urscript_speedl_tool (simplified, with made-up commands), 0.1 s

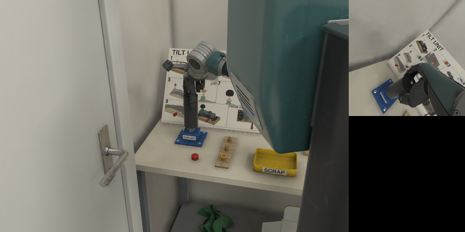R 36 509 1108, -1 100 4, -15 -4 99, 46, tips 15 17 125, 24 78 125, 6 78 126, -10 40 66, -21 39 60. Base. Camera 666, -2 46 89, 100 4 0

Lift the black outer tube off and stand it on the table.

speedl(in_tool([0.000, 0.000, 0.000, 0.00, 0.00, 0.00]), a=5)
rq_move(182)
set_thumb([0.005, 0.106, -0.026])
set_index([-0.004, -0.054, -0.010])
set_middle([0.001, -0.058, -0.017])
set_ring([0.000, 0.000, -0.016])
set_little([0.005, 0.005, -0.016])
set_base([0.000, 0.000, 0.00])
